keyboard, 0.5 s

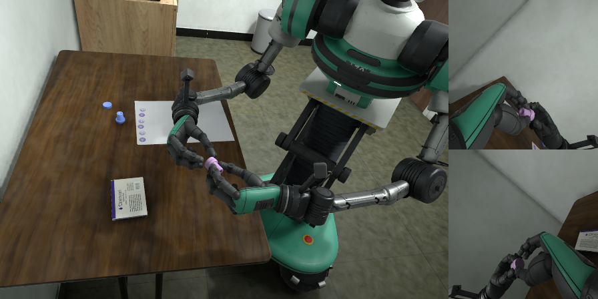R 36 484 475, 70 -2 -71, -71 1 -70, 22, tips 15 29 124, 23 66 125, 6 66 125, -10 40 64, -21 39 57. L 66 486 444, -72 2 70, 70 0 72, 11, tips 14 -33 124, 23 -57 125, 6 -60 125, -10 -43 56, -22 -42 51. Camera 655, 11 69 72, 99 -16 0

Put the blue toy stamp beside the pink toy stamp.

R> a17 w17 z17 thumb 0 -7 0 index 0 8 0 middle 0 8 0 little -1 0 4 L> x11 thumb 0 0 -1 index 0 -1 0 little 0 0 1
